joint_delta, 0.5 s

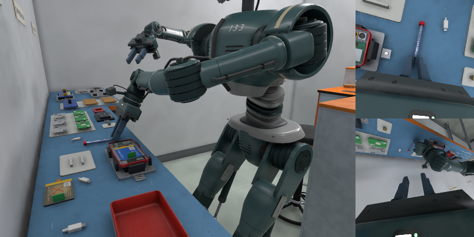R joints 77 119 -61 141 -54 44 -23, 330 -293 258, 62 53 -58, -65 76 1, 32. L joints 75 -9 -95 82 -134 87 94, 455 -141 17, 50 0 -87, 1 -100 1, 16. Torso joints 376. Base. Camera 592 629 290, -42 -86 -28, -90 44 -2

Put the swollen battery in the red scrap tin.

R499499501500499500502500 L555519557535552551473510 B500500500
